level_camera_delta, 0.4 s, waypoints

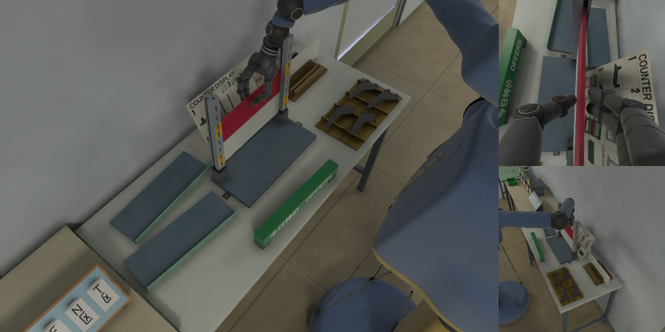R -4 1099 1087, -34 90 -26, -74 -9 66, 18, tips 0 -21 176, 15 20 178, -15 19 178. Base. Camera 1399, -1 81 58, 100 1 0

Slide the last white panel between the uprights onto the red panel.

R528454497500500500496t500501500i500498500m500498500 B500500500
